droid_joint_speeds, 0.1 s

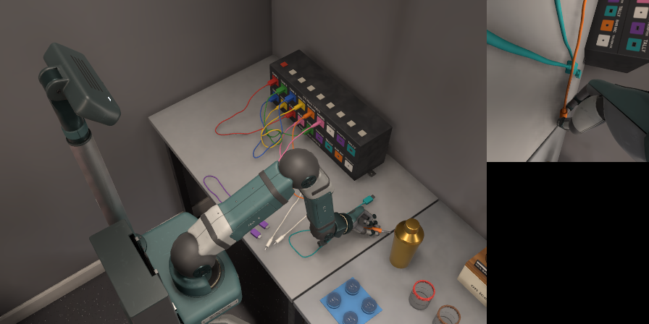R joints 5 56 116 -54 -67, 642 -81 12, 55 -61 -57, 74 67 0, 2, tips 15 35 124, 16 60 126, 7 44 67. Torso joints 697. Base. Camera -115 -640 1497, 29 55 -78, 84 -54 -6

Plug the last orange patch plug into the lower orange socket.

[-0.01, -0.28, 0.18, 0.09, 0.00, 1.00, 0.000, 0.000, 0.000, 0.000, 0.000, 0.000, 0.000, 0.000, -0.009, 0.001, 0.000, 0.000, 0.00]
